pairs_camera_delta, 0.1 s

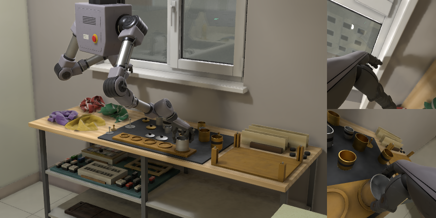R 99 166 2569, -1 96 28, 98 -5 19, 66, tips 15 7 125, 24 89 126, 5 88 126, -12 43 56, -28 40 51. L -253 -223 3153, -21 61 76, -65 49 -58, 96, tips 15 12 123, 26 -105 124, 5 -106 125, -16 -106 122, -40 -102 103. Base. Camera 970, 1 -96 -28

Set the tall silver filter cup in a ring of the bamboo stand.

R: position x=+0 y=+0 z=+0 grip=+9 thumb thumb_x=+0 thumb_y=-7 thumb_z=+0 index index_x=+1 index_y=+6 index_z=+0 middle middle_x=+0 middle_y=+6 middle_z=+0 ring ring_x=+0 ring_y=+0 ring_z=+2 little little_x=+0 little_y=+0 little_z=+1
